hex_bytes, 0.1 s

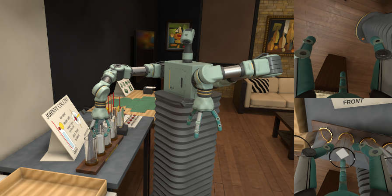R -257 527 1180, -7 99 -12, 52 14 84, 55, tips 0 -35 146, 31 18 146, -31 18 146. L 247 398 962, 0 100 0, -54 0 84, 142, tips 0 82 147, 71 -41 147, -71 -41 147. Base. Camera 670, 0 26 97, 100 -1 0

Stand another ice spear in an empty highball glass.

8047FC7FF7FC7E6740B79800800800800800800800800800800800800800800800000800800800800800800800800800800800800
